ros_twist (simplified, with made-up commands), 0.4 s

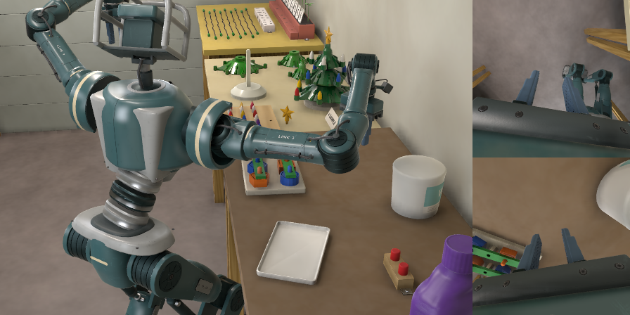R 351 -474 150, 0 1 -100, -25 -97 0, 35. L 379 443 282, -1 0 -100, 0 -100 0, 40. Base. Camera -1109 -1058 862, 74 50 -45, 56 -83 -1

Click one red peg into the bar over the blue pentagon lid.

right_twist: {linear: {x: -0.015, y: -0.038, z: 0.004}, angular: {x: -0.02, y: 0.00, z: -0.09}}
right_gripper: {position: 0.035}
left_twist: {linear: {x: 0.000, y: 0.000, z: 0.000}, angular: {x: 0.00, y: 0.00, z: 0.00}}
left_gripper: {position: 0.040}
cmd_vel: {linear: {x: 0.000, y: 0.000}, angular: {z: 0.000}}
